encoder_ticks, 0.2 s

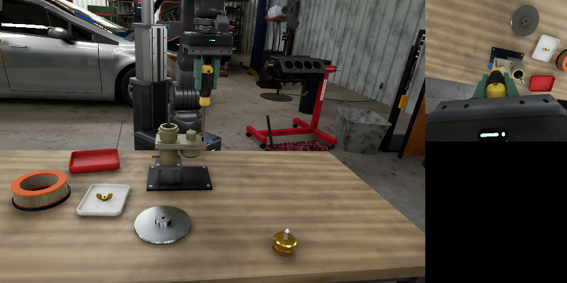R joints 32 17 74 0 88 -5, 399 -288 288, 1 0 -100, -45 -89 -1, 32. Torso joints 385. Base. Camera 862 -846 439, -56 73 -39, 77 63 7
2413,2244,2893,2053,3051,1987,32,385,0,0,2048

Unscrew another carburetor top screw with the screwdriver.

2410,2247,2895,2050,3053,1654,22,385,0,0,2048
